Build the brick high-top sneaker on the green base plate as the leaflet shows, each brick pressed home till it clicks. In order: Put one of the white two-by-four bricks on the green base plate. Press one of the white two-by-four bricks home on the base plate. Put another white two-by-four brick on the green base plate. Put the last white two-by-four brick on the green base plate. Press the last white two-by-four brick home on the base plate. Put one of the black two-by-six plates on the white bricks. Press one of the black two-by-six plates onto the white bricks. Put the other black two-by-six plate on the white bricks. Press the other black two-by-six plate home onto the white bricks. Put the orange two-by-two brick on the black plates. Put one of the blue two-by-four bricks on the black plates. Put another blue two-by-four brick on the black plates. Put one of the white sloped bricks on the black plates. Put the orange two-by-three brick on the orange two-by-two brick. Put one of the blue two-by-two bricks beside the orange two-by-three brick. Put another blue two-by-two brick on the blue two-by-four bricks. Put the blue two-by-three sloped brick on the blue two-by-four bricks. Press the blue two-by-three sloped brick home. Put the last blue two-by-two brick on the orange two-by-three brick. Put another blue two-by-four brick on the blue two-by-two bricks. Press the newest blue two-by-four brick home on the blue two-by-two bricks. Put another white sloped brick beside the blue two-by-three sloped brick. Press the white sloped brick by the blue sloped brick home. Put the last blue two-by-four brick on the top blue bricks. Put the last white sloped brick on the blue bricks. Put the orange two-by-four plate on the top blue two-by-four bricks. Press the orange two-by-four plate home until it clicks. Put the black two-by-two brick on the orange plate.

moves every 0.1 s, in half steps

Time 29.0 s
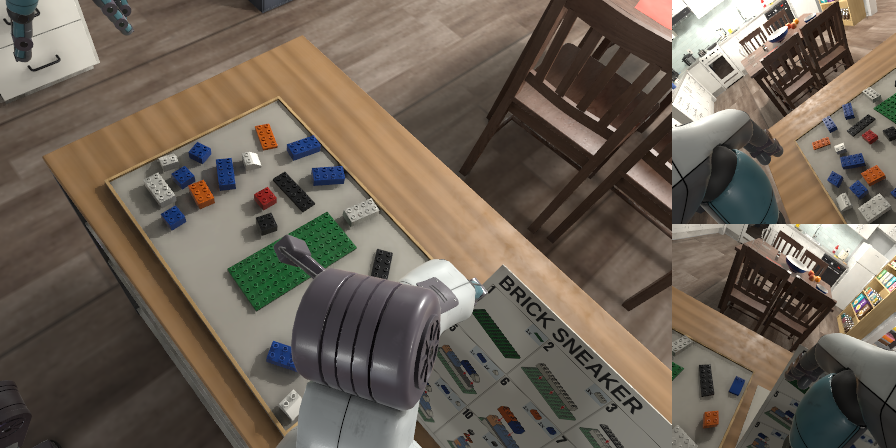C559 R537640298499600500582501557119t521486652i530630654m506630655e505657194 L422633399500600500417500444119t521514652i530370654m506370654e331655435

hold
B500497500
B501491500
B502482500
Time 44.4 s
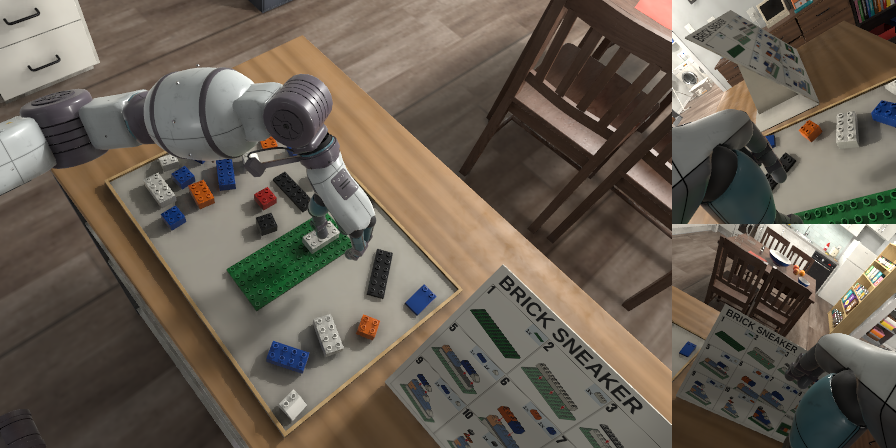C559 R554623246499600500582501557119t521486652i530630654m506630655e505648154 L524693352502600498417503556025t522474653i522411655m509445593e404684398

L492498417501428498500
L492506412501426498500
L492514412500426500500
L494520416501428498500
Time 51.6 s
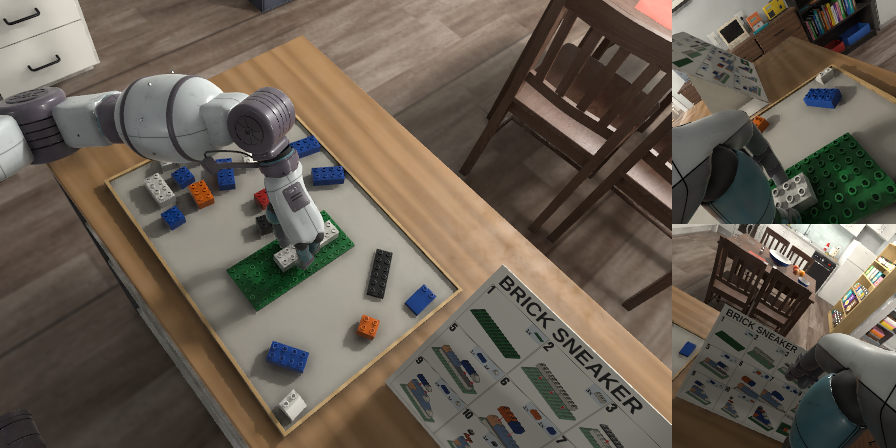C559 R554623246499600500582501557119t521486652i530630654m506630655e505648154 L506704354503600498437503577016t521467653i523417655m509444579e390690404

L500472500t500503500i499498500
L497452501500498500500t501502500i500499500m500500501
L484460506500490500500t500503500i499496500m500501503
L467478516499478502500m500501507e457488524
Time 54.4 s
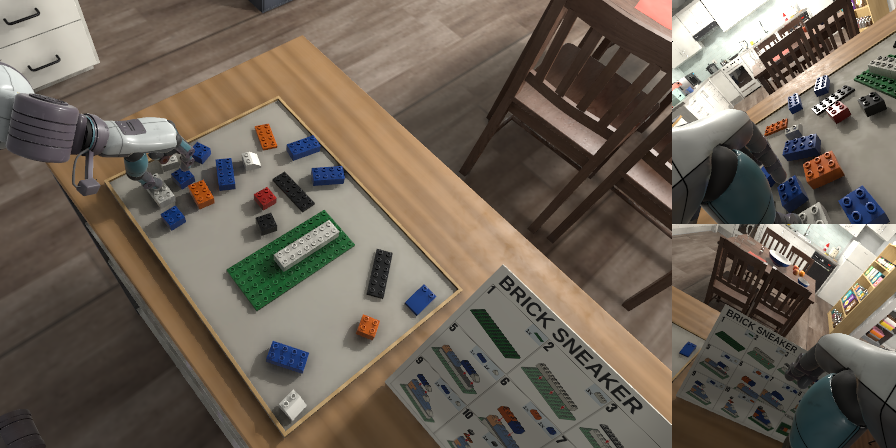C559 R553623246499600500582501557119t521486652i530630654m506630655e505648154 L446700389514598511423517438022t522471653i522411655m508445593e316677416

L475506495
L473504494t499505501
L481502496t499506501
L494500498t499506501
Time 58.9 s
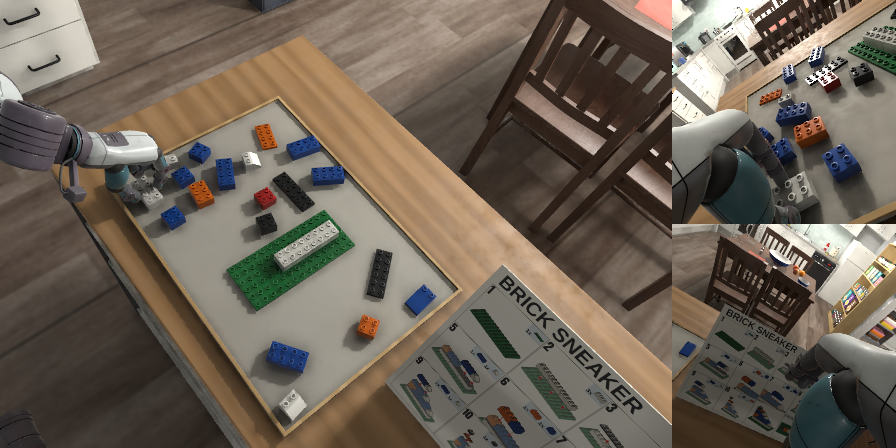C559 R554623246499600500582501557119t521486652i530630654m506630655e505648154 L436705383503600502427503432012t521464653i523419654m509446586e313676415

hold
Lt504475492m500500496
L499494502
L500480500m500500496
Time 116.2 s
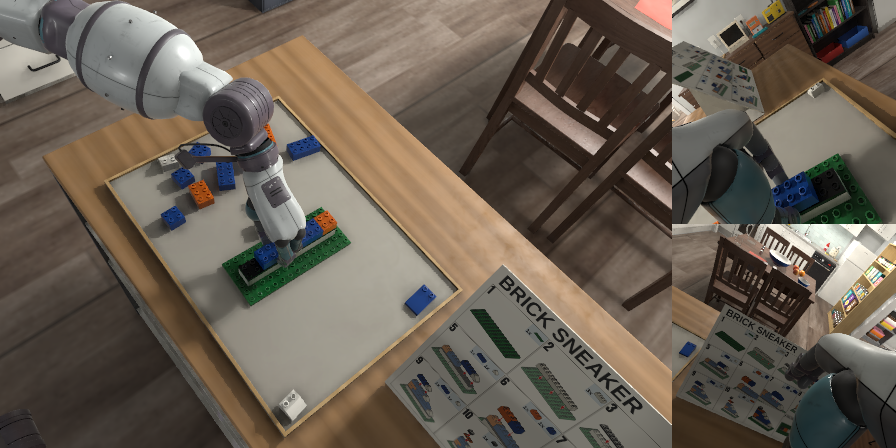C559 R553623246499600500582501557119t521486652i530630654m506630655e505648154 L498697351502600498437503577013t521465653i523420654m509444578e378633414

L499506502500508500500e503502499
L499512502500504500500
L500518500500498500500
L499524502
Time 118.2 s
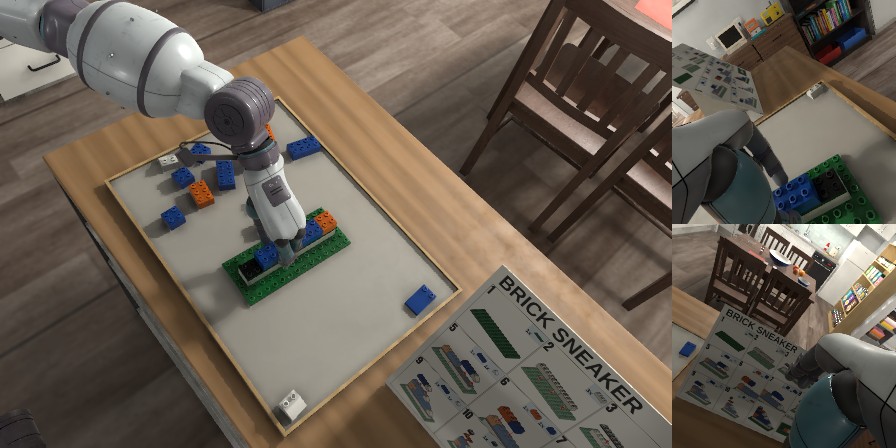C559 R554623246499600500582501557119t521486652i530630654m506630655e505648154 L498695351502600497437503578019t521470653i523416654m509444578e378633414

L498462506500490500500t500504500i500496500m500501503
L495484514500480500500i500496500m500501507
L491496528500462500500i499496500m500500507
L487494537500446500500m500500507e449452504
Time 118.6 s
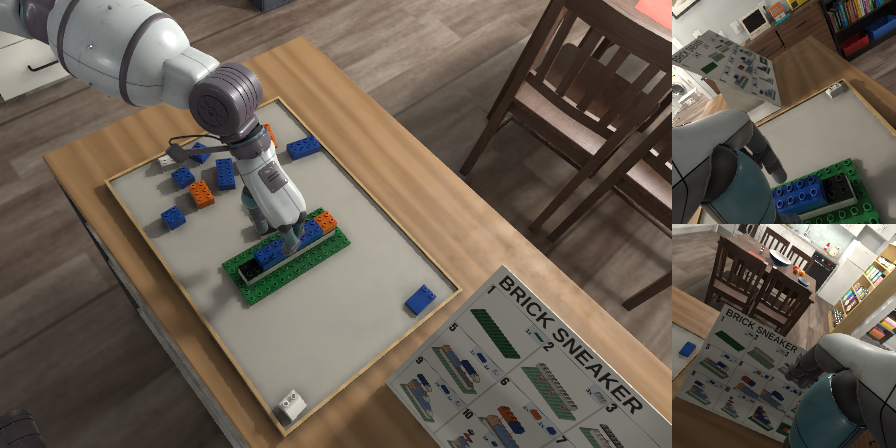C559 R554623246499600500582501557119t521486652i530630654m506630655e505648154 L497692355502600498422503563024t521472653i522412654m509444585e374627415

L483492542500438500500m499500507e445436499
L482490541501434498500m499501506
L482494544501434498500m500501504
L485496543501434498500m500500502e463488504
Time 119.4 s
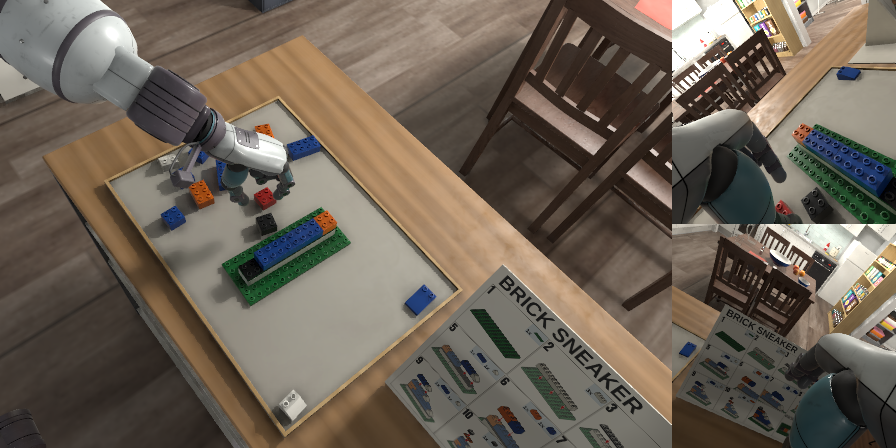C559 R554623246499600500582501557119t521486652i530630654m506630655e505648154 L489690375503600500405503467024t521473653i522411654m509446593e359617415

L484504545503426499500e518492495
L484508548503426502500e530512499
L483512549503426502500e538516497
L482514551503424502500e541504494
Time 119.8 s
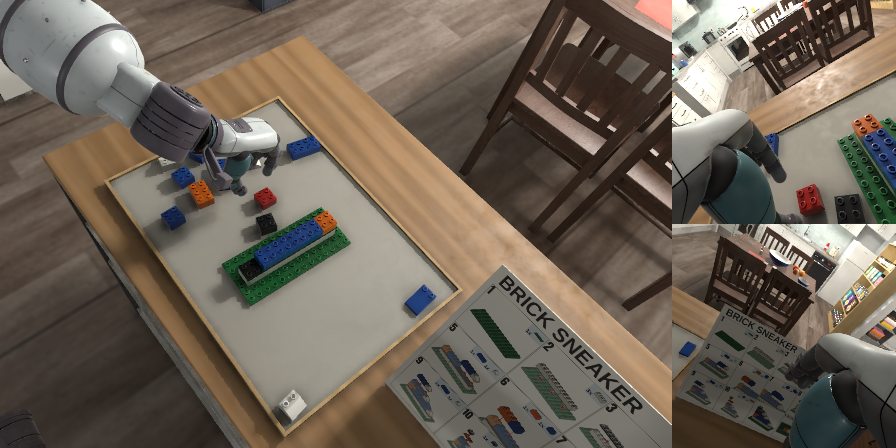C559 R554623246499600500582501557119t521486652i530630654m506630655e505648154 L486692385503600501436503423024t521473653i522411654m509446593e364619415

L483514549503424502500e550494488
L484514548503426502500e553496486
L483518546502426504500e553498486
L483520546502426504500e555500484
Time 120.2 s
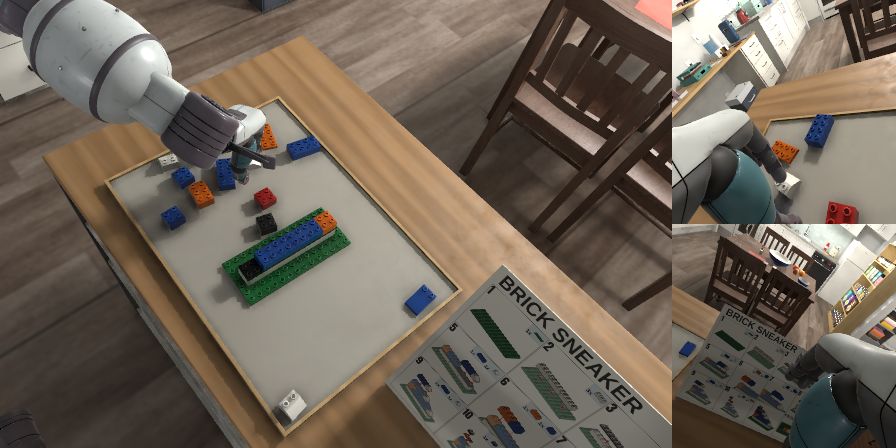C559 R554623246499600500582501557119t521486652i530630654m506630655e505648154 L482695395502600503485503401024t521473653i522411654m509446593e373618413

L486520546501428503500e551492482
L485520543501434503500e547500484
L488514535502446504500e537504489
L491514523502462504500
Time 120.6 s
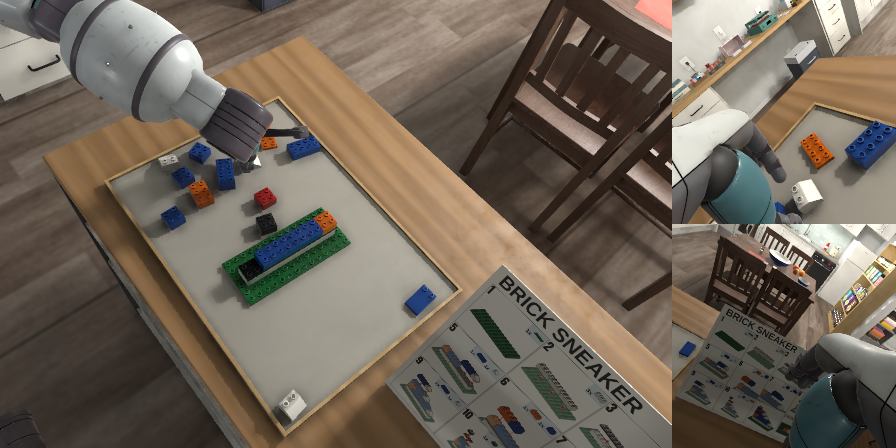C559 R554623246499600500582501557119t521486652i530630654m506630655e505648154 L479699404500600503529503404024t521473653i522411654m509446593e381619410

L497508512502480501500
L498504503502492501500
hold
hold
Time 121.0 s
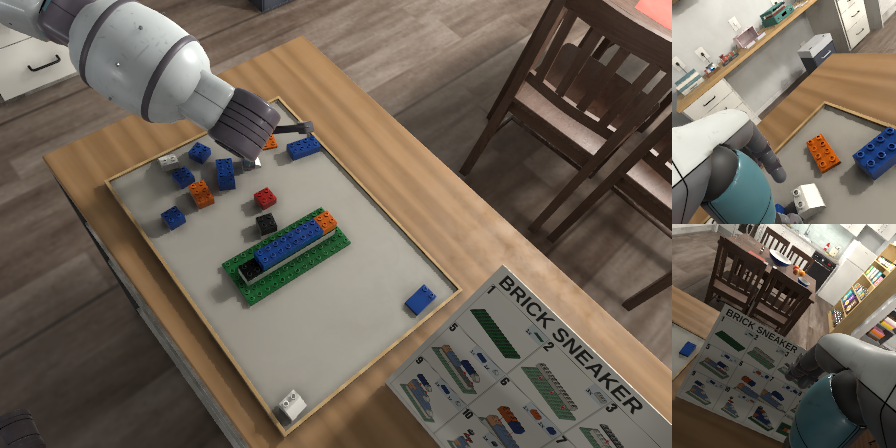C559 R554623246499600500582501557119t521486652i530630654m506630655e505648154 L479699405499600504535504406024t521473653i522411654m509446593e383620410

L502504501
L510518507
L518534510
L514536507t500496500i501504500
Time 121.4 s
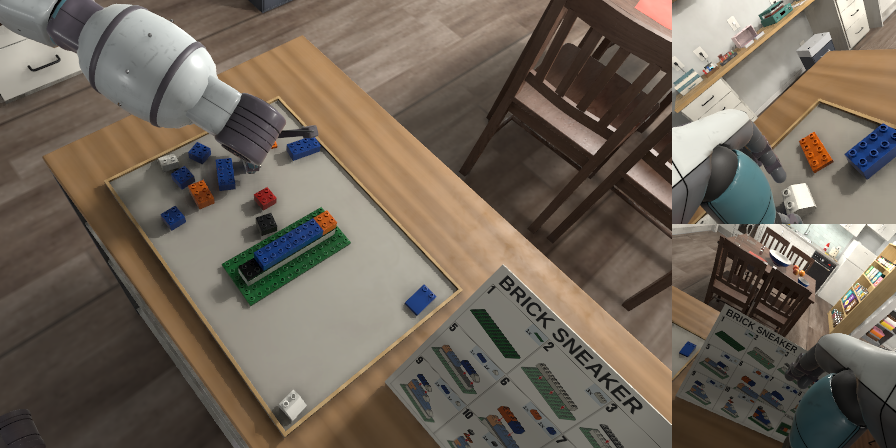C559 R554623246499600500582501557119t521486652i530630654m506630655e505648154 L481704406499600504535504406024t521473653i522411654m509446593e385622409

L506528502
L500514500i500504500
Lt500497500i500504500
hold
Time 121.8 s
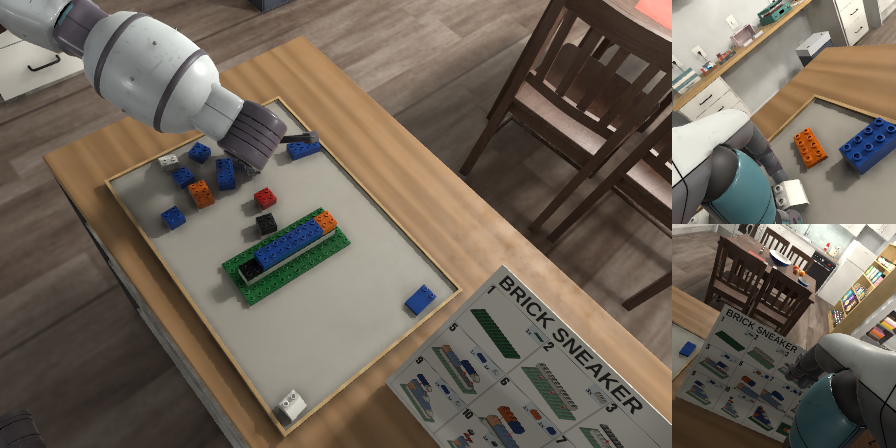C559 R553623246499600500582501557119t521486652i530630654m506630655e505648154 L482706406499600504535504406017t522468653i523416655m509446593e386624410

Lt500498500i501504500
Lt499497500i500504500
hold
Lt500496499i500504499
Lt501486497i502513496m500500497
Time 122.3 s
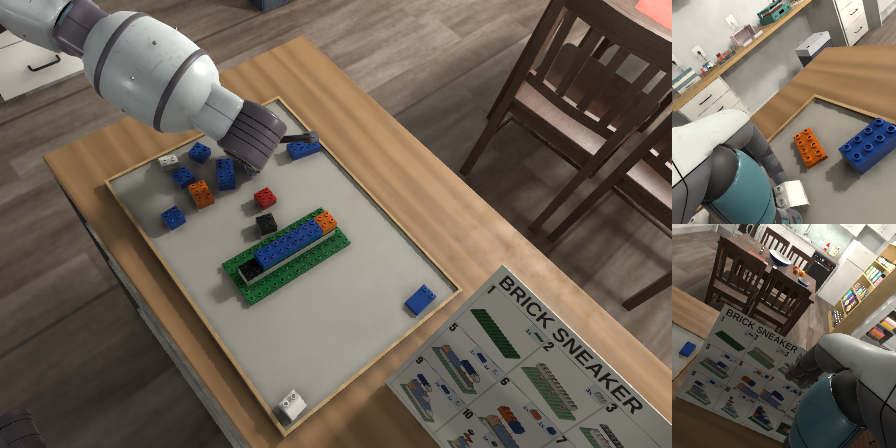C559 R554623246499600500582501557119t521486652i530630654m506630655e505648154 L482706406499600504535504406015t521468653i523419655m509446593e386624410

Lt502477494i503522493m500501496
Lt503476493i504522493
Lt503475493i504523493m500500496
Lm500500496
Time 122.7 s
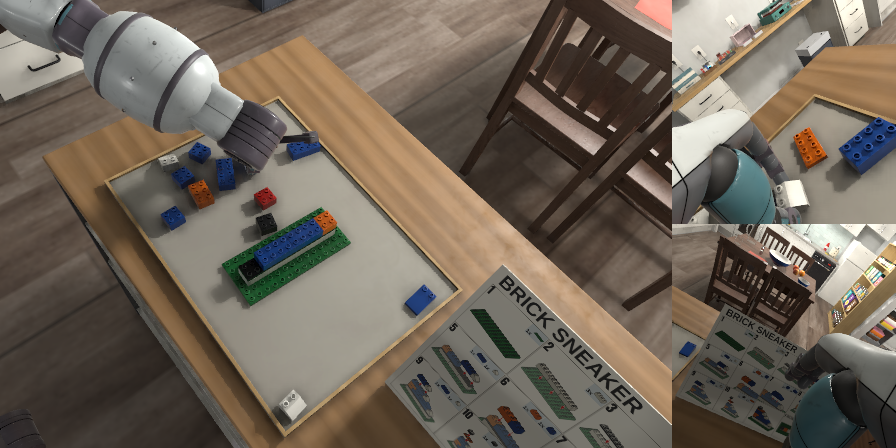C559 R554623246499600500582501557119t521486652i530630654m506630655e505648154 L482706406499600504535504406012t521466653i524420654m509446588e386624410

Li503523492m500500496
L500500500m500500496
L502488501e499488497
L501476498500502500500m500500496e498482496
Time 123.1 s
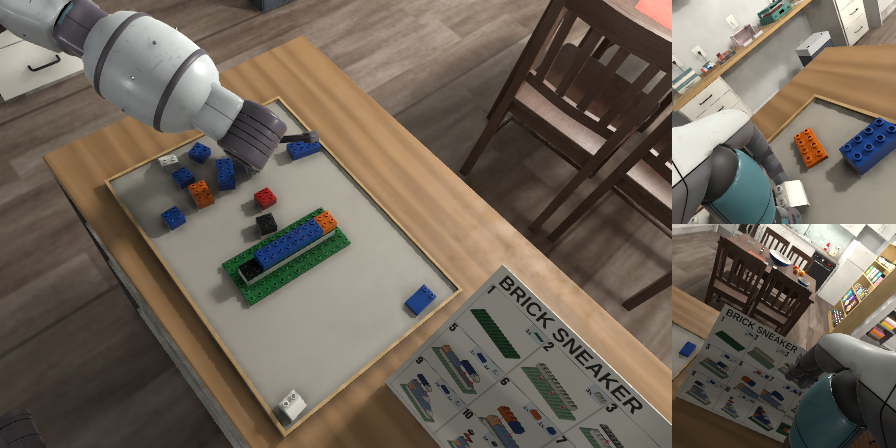C559 R554623246499600500582501557119t521486652i530630654m506630655e505648154 L482706406499600504535504406012t521466653i523420654m509446583e386623409

L501474491500512500500
L501484481500524500500m500499497
L503482468500542500500
L504476455500560500500e460480509
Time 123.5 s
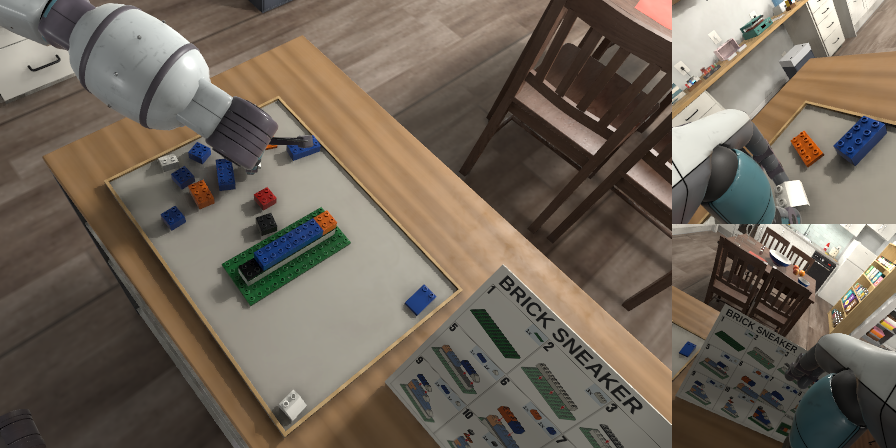C559 R554623246499600500582501557119t521486652i530630654m506630655e505648154 L482701402499600504517504402013t521466653i523420654m509445580e382620410

L504472445500572500500t503475492m500499499e449476511
L504474437500578500500e442482514
L504476437498582499500e439492514
L506478438498582499500e435498516
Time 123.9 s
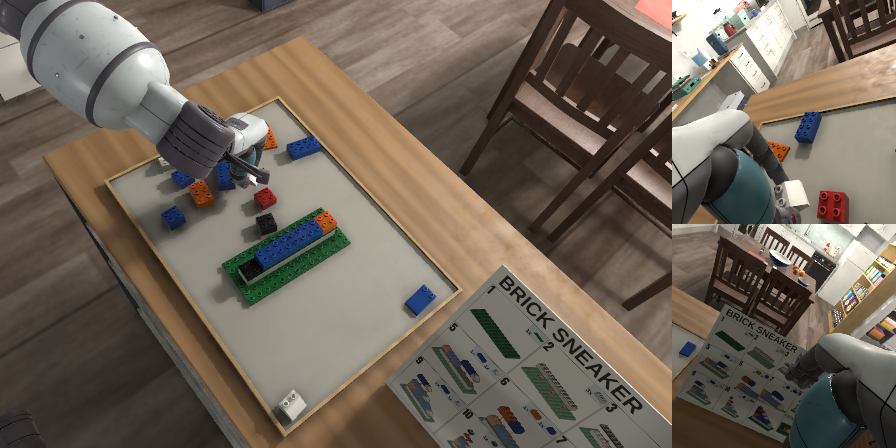C559 R554623246499600500582501557119t521486652i530630654m506630655e505648154 L483696389500600504463504407013t521466653i523420654m509444579e372616412

L506478438498582499500e438506516
L505482436497582501500e440510517
L506484438496582499500e444512515
L506486438497582498500e453512512
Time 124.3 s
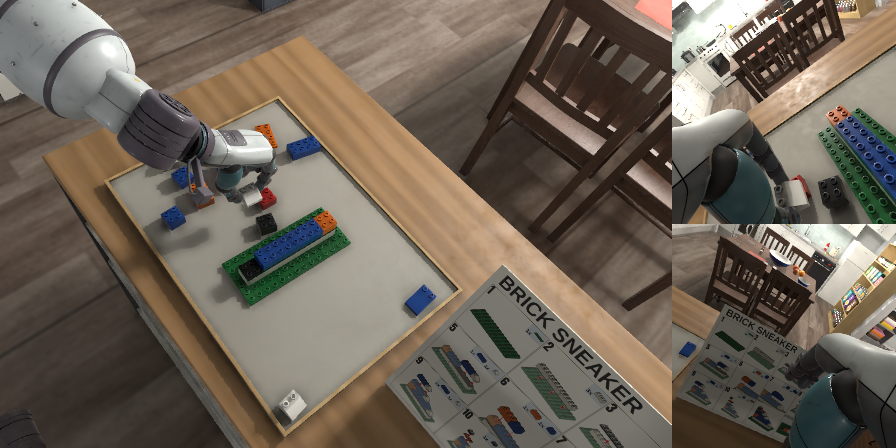C559 R554623246499600500582501557119t521486652i530630654m506630655e505648154 L484692376502600503417503445013t521466653i523420654m509444579e361617415

L506490438497582498500e464514510
L506490438496582499500e478514507
L507494440496578499500e491516506
L508496442497576498500e505518503
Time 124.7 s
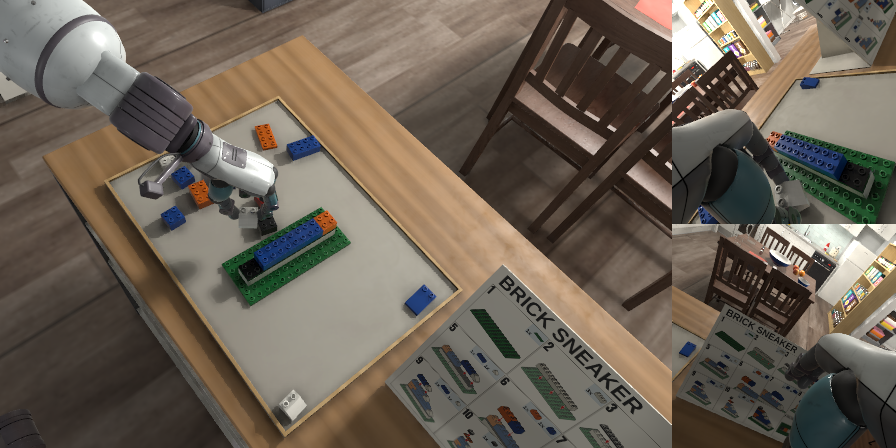C559 R554623246499600500582501557119t521486652i530630654m506630655e505648154 L485690363503600502400503501013t521466653i523420654m509444579e357619416

L507500444496574499500e518520502
L507500444496574499500
L508502445497572501500
L507506447497570501500
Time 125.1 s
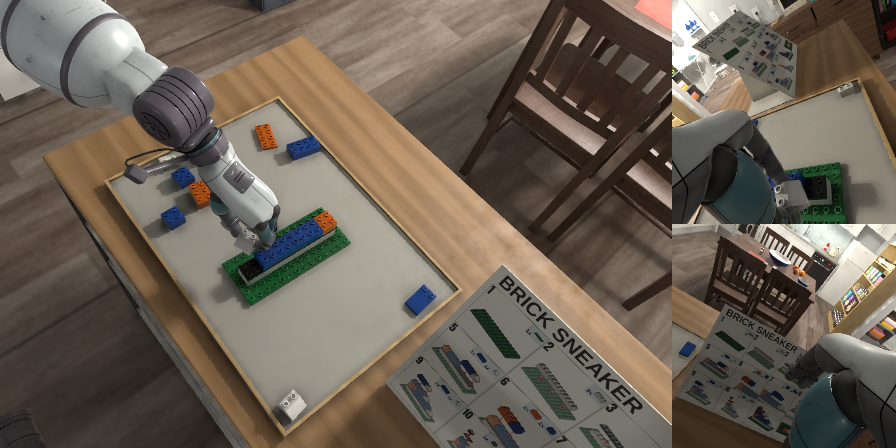C559 R553623246499600500582501557119t521486652i530630654m506630655e505648154 L487690351503600500415503552013t521466653i523420654m509444579e363625417

L507506454496560502500
L505506467496542502500e542528495
L504514483497522501500
L503530495
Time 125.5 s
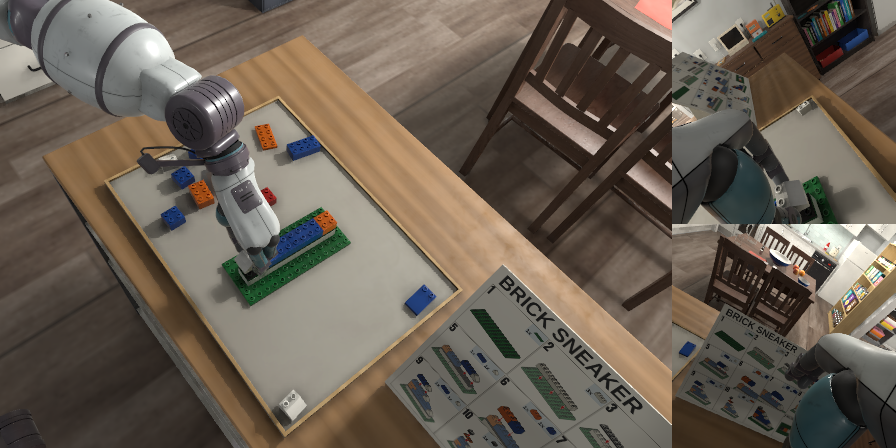C559 R554623246499600500582501557119t521486652i530630654m506630655e505648154 L488691344503600498436503577013t521466653i523420654m509444579e371631416

L502540501499502502500
L502534501
L502520501
hold
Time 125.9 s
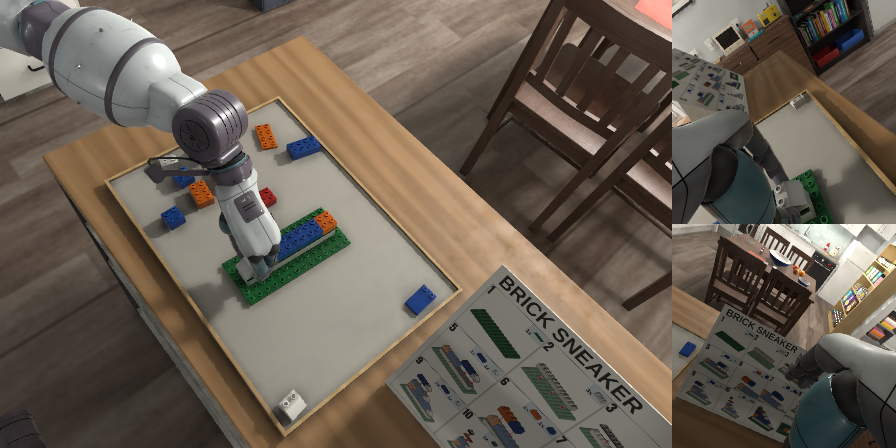C559 R554623246499600500582501557119t521486652i530630654m506630655e505648154 L488697344502600497437503577013t522466653i523420654m509444579e372635416

hold
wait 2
L500502500
L502498501
L503496502
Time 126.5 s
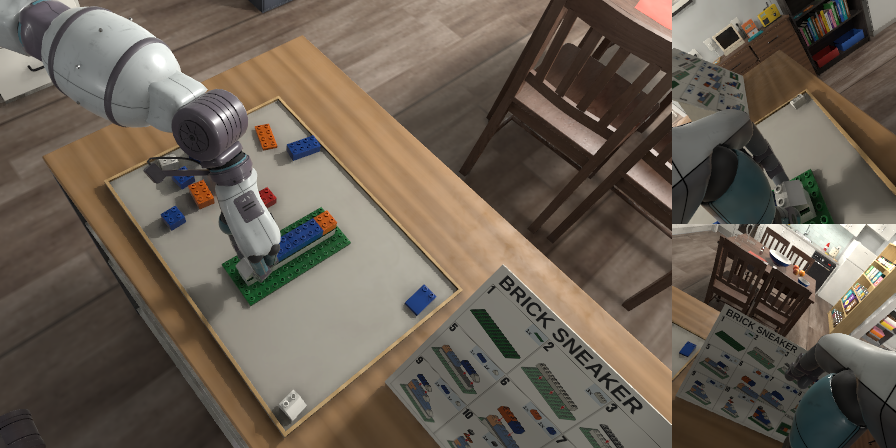C559 R554623246499600500582501557119t521486652i530630654m506630655e505648154 L488697344502600497437503577013t521466653i523420654m509444579e372635416

L507498505500502500500e500494500
L505502503
L503506502
L500506500500498500500
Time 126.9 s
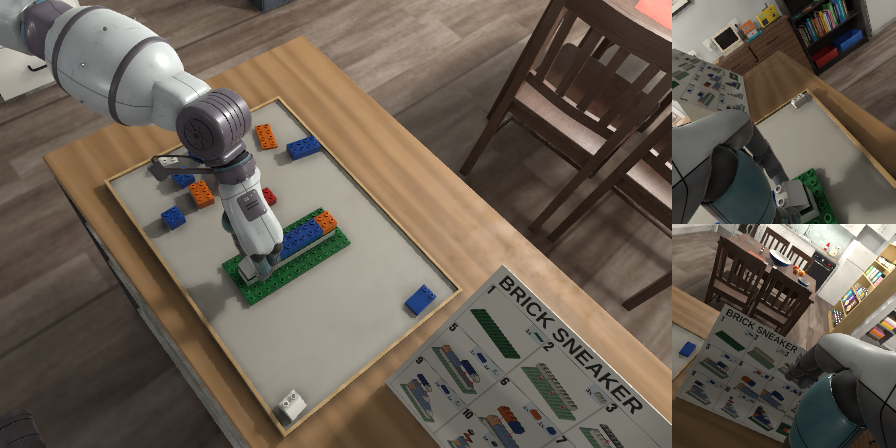C559 R554623246499600500582501557119t521486652i530630654m506630655e505648154 L489698344502600497437503578013t521466653i523420654m509444579e373634416

L500504500500496500500
L499504502500502500500
L499504502500508500500
L499508502500504500500
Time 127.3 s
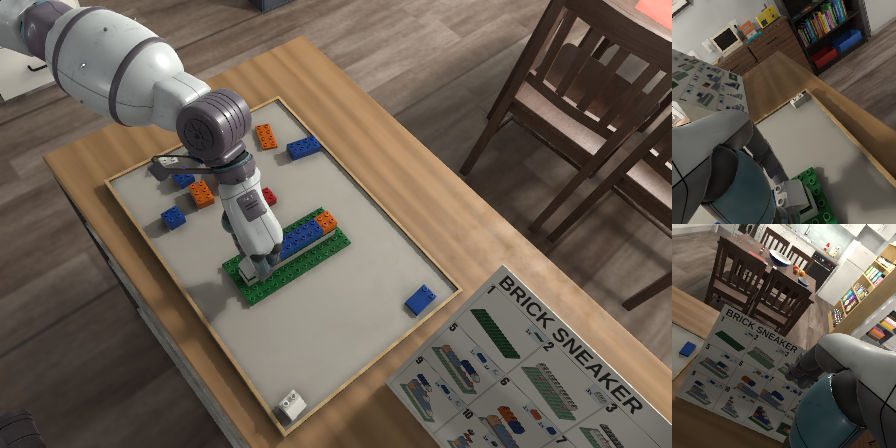C559 R554623246499600500582501557119t521486652i530630654m506630655e505648154 L489698344502600497439503579013t521465653i523420654m509444579e373635416

L500514500500498500500
L500520500500496500500
L500524500
L500520500
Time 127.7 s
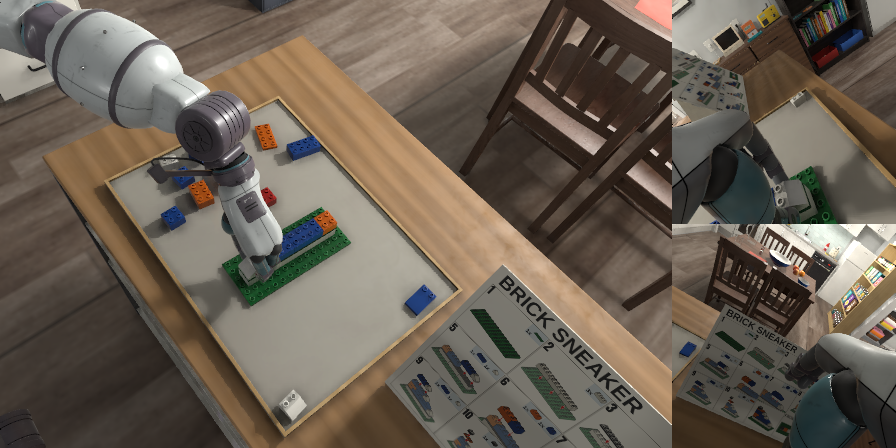C559 R553623246499600500582501557119t521486652i530630654m506630655e505648154 L489699344502600497437504578013t521465652i523420654m509444579e373636416

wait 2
L500516500t501488497i502512497
L500512500t500499500i500500501
L500508500t500501500i500499500
L500506500
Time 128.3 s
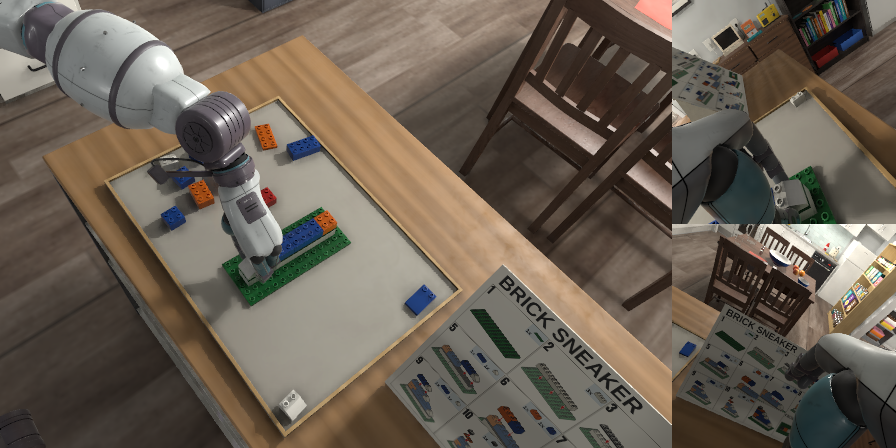C559 R553623246499600500582501557119t521486652i530630654m506630655e505648154 L489699344502600497437503578015t521467653i523418655m509444579e373636416

L500500500t500501500i500500499
L500492500i500499500
L500470500t500504500i499496500m500500501e499478497
L499452502t501502500m500501504
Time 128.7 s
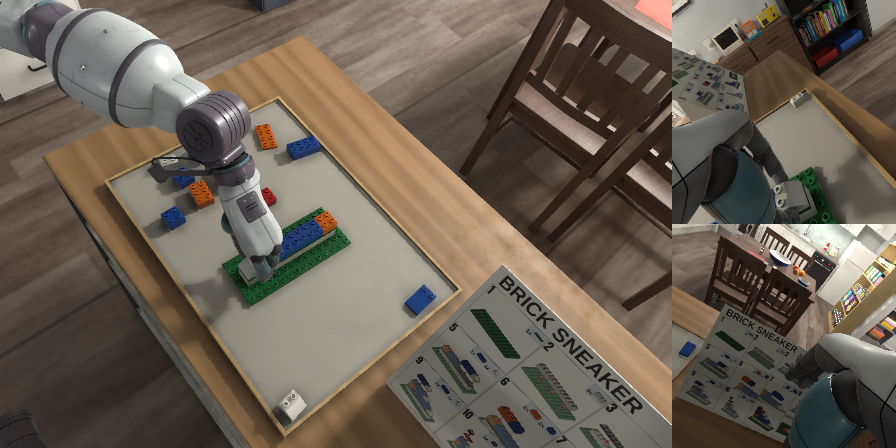C559 R554623246499600500582501557119t521486652i530630654m506630655e505648154 L489697344502600497437503578018t521469653i523417654m509444579e373634416

L493460510500490500500t501502500m500501505
L484482523500478500500m500500507
L469490542500462500500i500499500m500500507
L456492557500448500500m500500503e414464509
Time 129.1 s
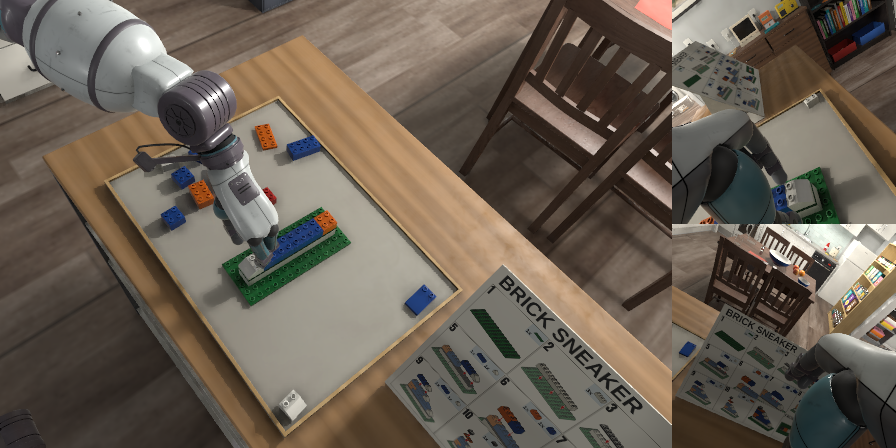C559 R554623246499600500582501557119t521486652i530630654m506630655e505648154 L486691349502600498426503567021t521470653i522414654m509445587e365630417

L449492567500436500500m500500503
L444494571501430498500m500500503
L444502575501428498500
L444510575500428500500m500500503
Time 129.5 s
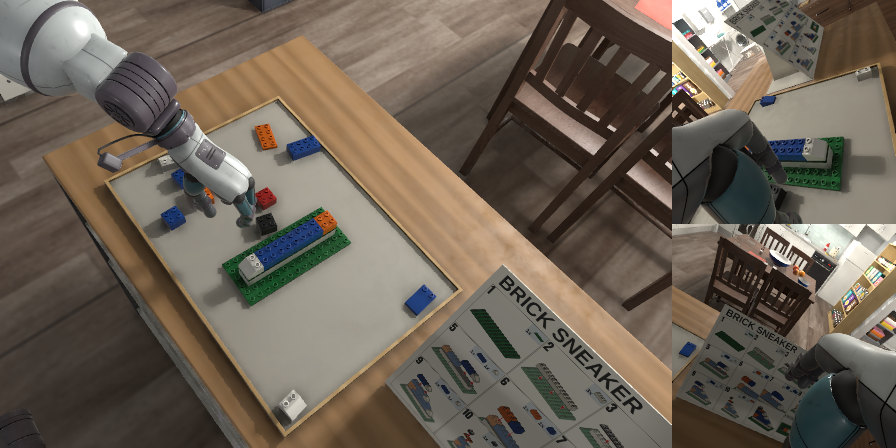C559 R553623246499600500582501557119t521486652i530630654m506630655e505648154 L474691364503600499403504523021t521471653i522413654m509445590e344624419

L445518576500426500500e426530505
L446522575502428501500m500500502
L449528572502432501500
L453528565503438502500
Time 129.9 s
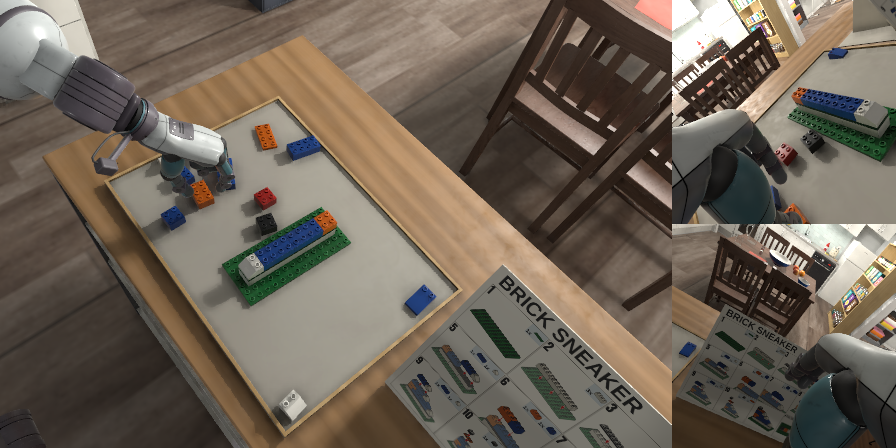C559 R554623246499600500582501557119t521486652i530630654m506630655e505648154 L463695380504600499404504471021t521471653i522413654m509446593e330630419

L464524548503454502500
L477518530503470502500
L490510515503484502500
hold
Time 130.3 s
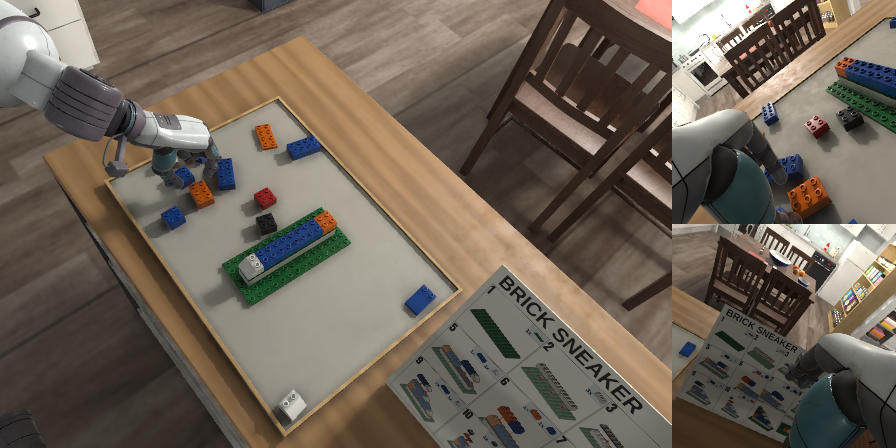C559 R554623246499600500582501557119t521486652i530630654m506630655e505648154 L457698388503600501414503448021t521471653i522413654m509446593e327633419

L500502500502500501500
hold
L501502498
L510504490e513490502
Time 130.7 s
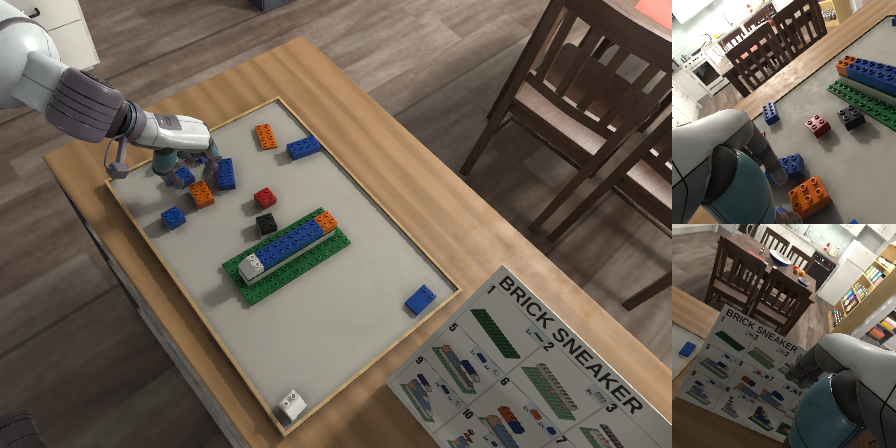C559 R554623246499600500582501557119t521486652i530630654m506630655e505648154 L458699387503600502414504448021t521471653i522413654m509446593e327633419

L515510481500498500500e528492502
L513520485e522500503
L506530495e513506502
L500528500
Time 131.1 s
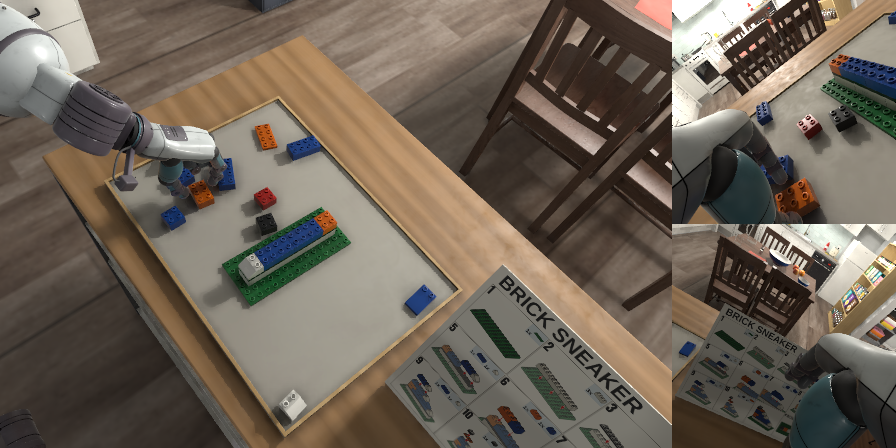C559 R554623246499600500582501557119t521486652i530630654m506630655e505648154 L460703385503600502415503448021t521471653i522413654m509446593e332633420

L499524502
L500514500t500497500i500504500
L501506498
hold
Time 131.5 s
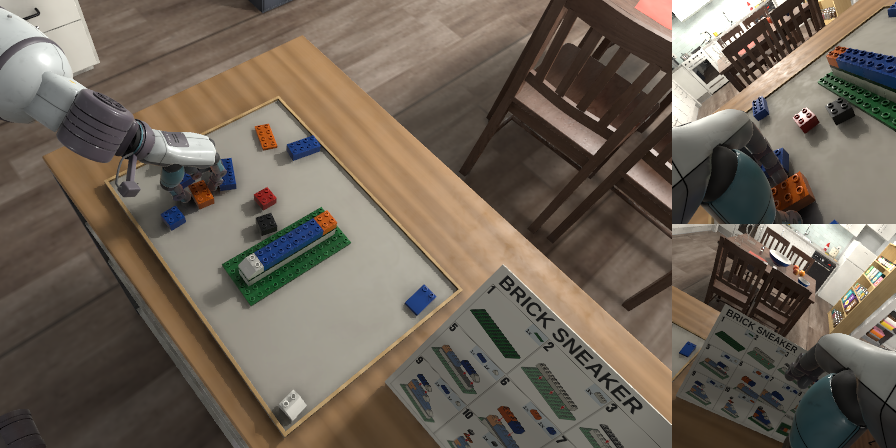C559 R554623246499600500582501557119t521486652i530630654m506630655e505648154 L460706385503600502415503448017t522469653i523416655m509446593e332634420

Lt500497500i501504500
hold
Lt500501500i500501500
Lt500493499i500507498m500500499
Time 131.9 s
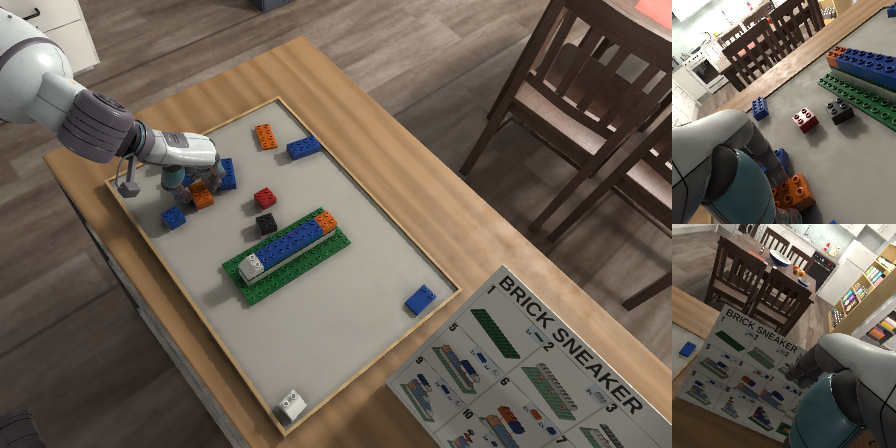C559 R554623246499600500582501557119t521486652i530630654m506630655e505648154 L460706385503600502415504448015t522468653i523418655m509446593e332634420

Lt501483496i502516495m500501496
L500498500t502475493i504523492
L499482502m500500496
L502466501500502500500t503476493i504523493m500500496
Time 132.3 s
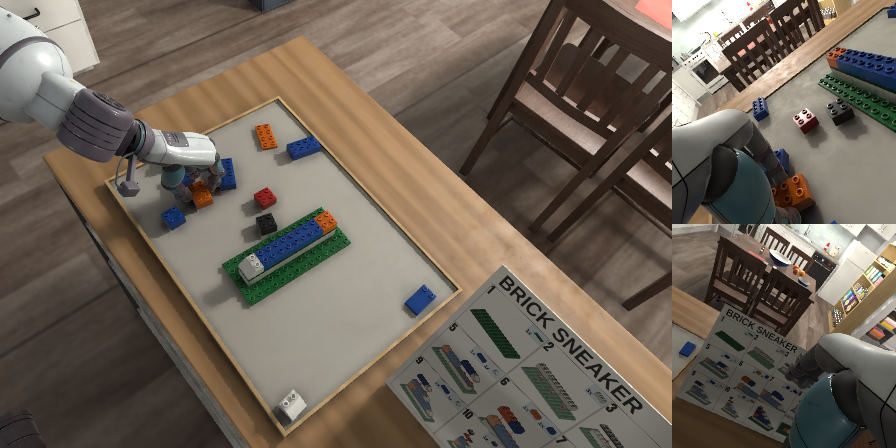C559 R554623246499600500582501557119t521486652i530630654m506630655e505648154 L460705385503600502415504448012t521465653i523420654m509446589e332634420

L513466495500510500500m500500496
L528474490500520500500m500500496
L556474482500538500500m500500496e536480498
L579466477500554500500e550474498
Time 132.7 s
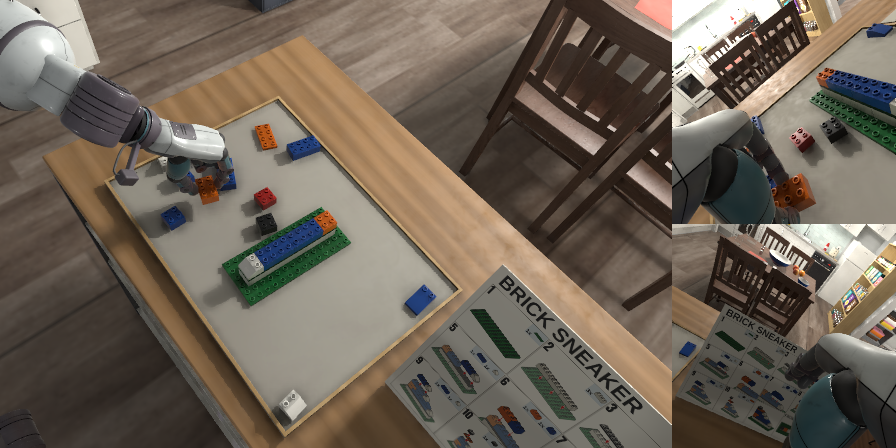C559 R553623246499600500582501557119t521486652i530630654m506630655e505648154 L466698383503600502408503462012t521465653i524420654m509446584e335630420

L591464473500566500500m500500496e563474497
L597464472498570499500
L597472472498568499500
L596478473498566499500m500498498
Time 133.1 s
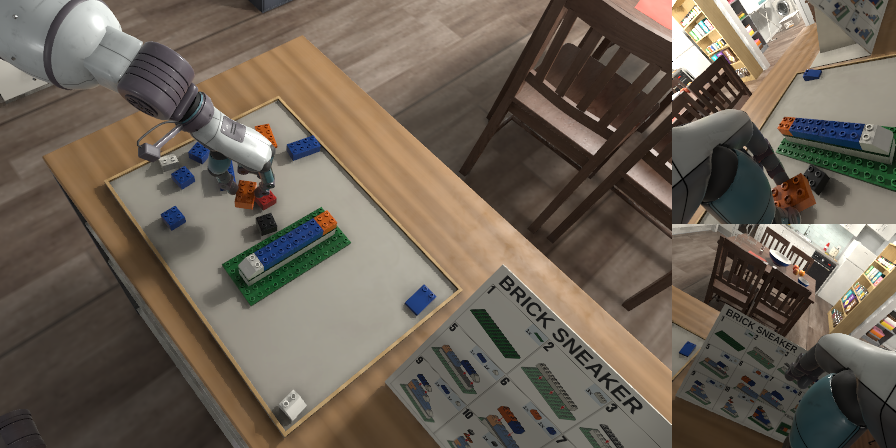C559 R554623246499600500582501557119t521486652i530630654m506630655e505648154 L486691377503600501401503510012t521465653i524420654m509446580e351626419

L596486473498566499500e601540494
L596492473498566499500e613554487
L592500471498566499500
L591504470498566499500
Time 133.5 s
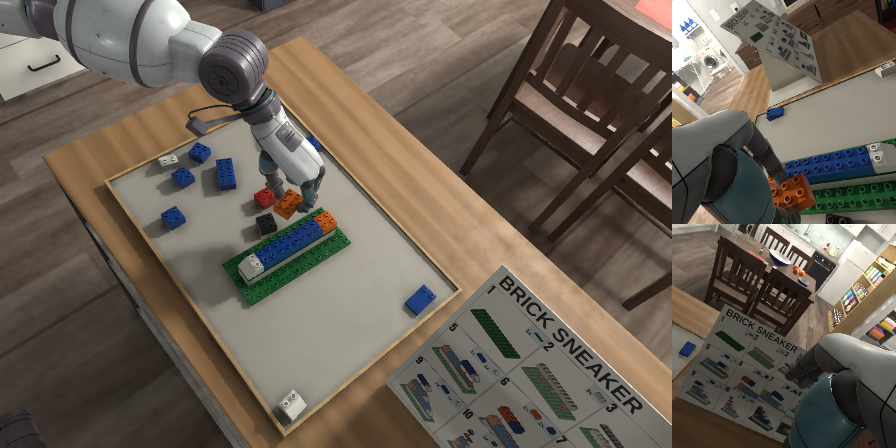C559 R554623246499600500582501557119t521486652i530630654m506630655e505648154 L506689371502600499417503555013t521465653i524420654m509444578e375635416

L579508474498556499500
L558508482498540499500
L533512491500524500500e549510478
L511518498e521504490
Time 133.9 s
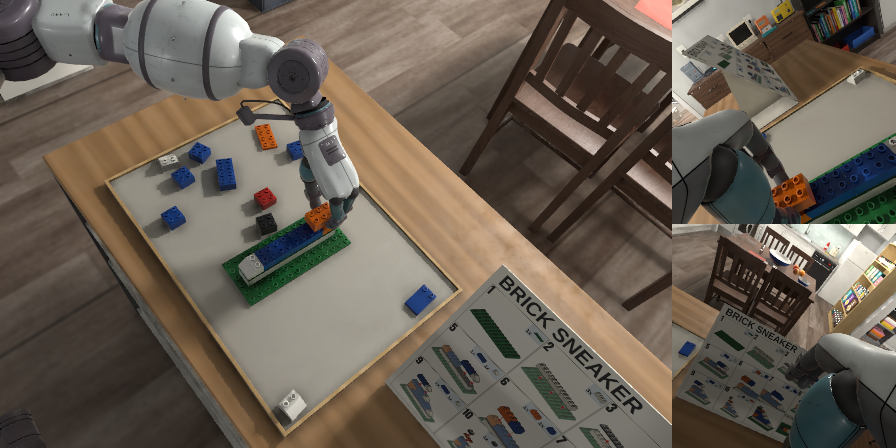C559 R554623246499600500582501557119t521486652i530630654m506630655e505648154 L519691367502600497438504579013t521465653i524420654m509444578e394642409

L500518500t505476493
hold
L500506500
hold
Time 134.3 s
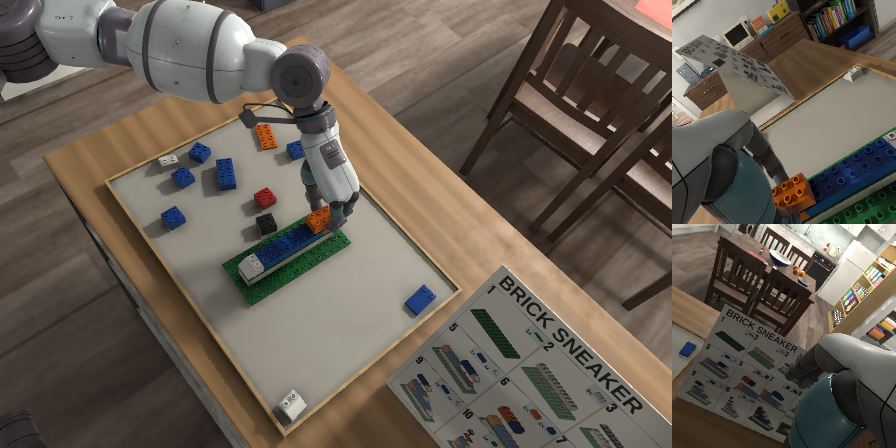C559 R553623246499600500582501557119t521486652i530630654m506630655e505648154 L519692367502600497439504579013t522465653i524420654m509444578e395642409

hold
L500502500
L500498500
L501496503500496500500
